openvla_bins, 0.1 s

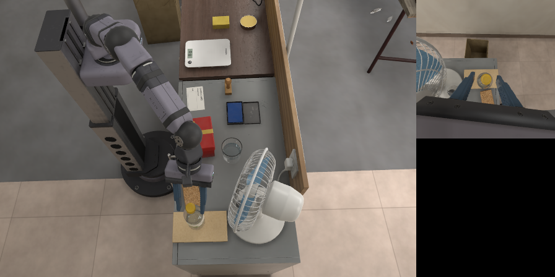R -53 210 938, -1 80 60, -99 -10 12, 61. Camera 1162, -6 -44 -89

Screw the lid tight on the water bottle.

128 126 126 128 128 128 122
